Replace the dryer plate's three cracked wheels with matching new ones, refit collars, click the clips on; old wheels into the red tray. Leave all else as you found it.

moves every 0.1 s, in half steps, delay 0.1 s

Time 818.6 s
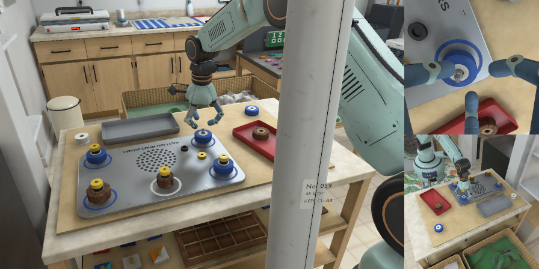C529 R498607462497600509557495582043t500472633i526515633m474515633e543509390

R477480473494496498500t500496505i494496498m506496497
R458492450493494497500t500493504i498499500m502499500
R446514433491492496500t500502497i500500501
R453540441490492498500
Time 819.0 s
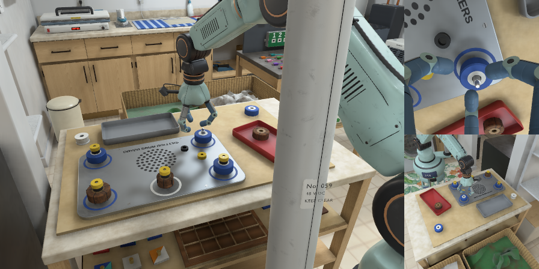C529 R492606453499600504554497584040t500468637i523513632m478513632e540507387

R468558458492494499500
R485548478
R496524494
R500510500
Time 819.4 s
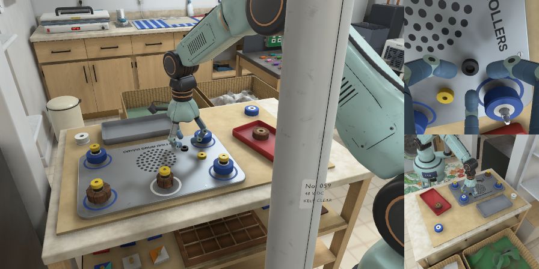C529 R486615445500600500551500586038t500473633i524514633m477513633e535511387

hold
hold
R500500500
R500502500t500505500i495497500m504497500
R502512501
